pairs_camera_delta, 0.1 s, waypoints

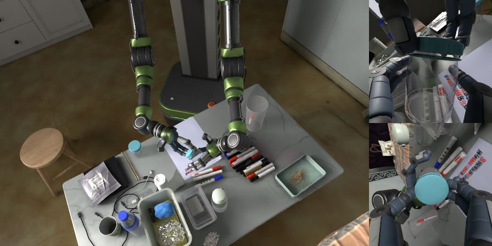R 24 122 1157, 78 59 22, -44 27 86, 51, tips 0 -33 145, 12 36 146, -12 35 146. L 34 173 1175, -83 54 16, -3 -33 94, 68, tips 0 43 145, 12 -42 147, -12 -42 146. Camera 1176, -12 -55 -82

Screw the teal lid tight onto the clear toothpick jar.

R: position x=-4 y=+4 z=+1 rotation rx=-16.1 ry=-16.9 rz=+2.0 grip=-14 thumb thumb_x=+0 thumb_y=+30 thumb_z=-11 index index_x=+0 index_y=-27 index_z=-7 middle middle_x=+0 middle_y=-26 middle_z=-7 | L: position x=+1 y=+0 z=+0 rotation rx=-0.1 ry=+0.0 rz=-0.3 grip=+1 thumb thumb_x=+0 thumb_y=+0 thumb_z=+0 index index_x=+0 index_y=+0 index_z=+0 middle middle_x=+0 middle_y=-1 middle_z=+0
